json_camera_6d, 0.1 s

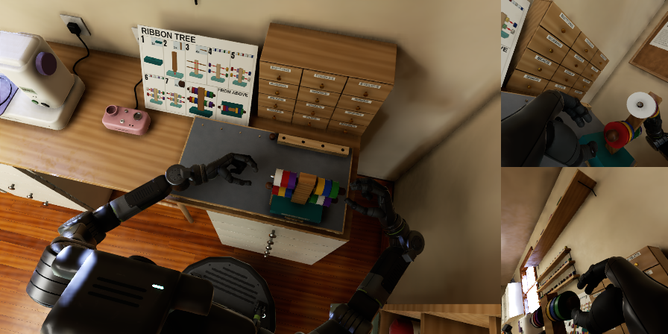R 279 74 892, -96 -27 8, 21 -89 -41, 30, tips 15 25 124, 24 69 125, 6 69 125, -10 40 66, -21 39 60. L 1 26 1004, 89 45 2, -44 89 -14, 30, tips 15 -24 124, 24 -69 126, 7 -69 126, -10 -40 66, -21 -39 59. Base. Camera 1059, 0 -39 -92
{"right": {"position": [0.279, 0.074, 0.892], "rotation": [-0.179, 0.376, -0.909, 0.215, -0.887, -0.409], "gripper": 0.030, "thumb": [0.015, 0.025, 0.124], "index": [0.024, 0.069, 0.125], "middle": [0.006, 0.069, 0.125], "ring": [-0.010, 0.040, 0.066], "little": [-0.021, 0.039, 0.060]}, "left": {"position": [0.001, 0.026, 1.004], "rotation": [0.086, -0.118, -0.989, -0.440, 0.887, -0.144], "gripper": 0.030, "thumb": [0.015, -0.024, 0.124], "index": [0.024, -0.069, 0.126], "middle": [0.007, -0.069, 0.126], "ring": [-0.010, -0.040, 0.066], "little": [-0.021, -0.039, 0.059]}, "base": [0.000, 0.000, 0.000]}

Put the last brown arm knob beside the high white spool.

{"right": {"position": [0.279, 0.074, 0.892], "rotation": [-0.179, 0.375, -0.909, 0.215, -0.887, -0.409], "gripper": 0.030, "thumb": [0.015, 0.025, 0.124], "index": [0.024, 0.069, 0.125], "middle": [0.006, 0.069, 0.125], "ring": [-0.010, 0.040, 0.065], "little": [-0.021, 0.039, 0.059]}, "left": {"position": [0.001, 0.003, 1.021], "rotation": [0.211, -0.052, -0.976, -0.547, 0.821, -0.162], "gripper": 0.029, "thumb": [0.015, -0.025, 0.124], "index": [0.024, -0.069, 0.126], "middle": [0.007, -0.069, 0.126], "ring": [-0.010, -0.040, 0.065], "little": [-0.021, -0.039, 0.060]}, "base": [0.000, 0.000, 0.000]}
